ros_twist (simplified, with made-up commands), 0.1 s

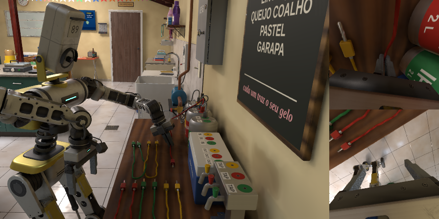R 344 -290 102, 0 0 -100, 0 -100 0, 110. L 505 228 26, 45 3 -89, 89 4 45, 5. Base. Camera 768 -912 553, -24 93 -28, 97 26 2

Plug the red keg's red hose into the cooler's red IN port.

right_twist: {linear: {x: 0.000, y: 0.000, z: 0.000}, angular: {x: 0.00, y: 0.00, z: 0.00}}
right_gripper: {position: 0.110}
left_twist: {linear: {x: -0.002, y: -0.009, z: 0.006}, angular: {x: -0.01, y: -0.08, z: 0.00}}
left_gripper: {position: 0.026}
cmd_vel: {linear: {x: 0.000, y: 0.000}, angular: {z: 0.00}}
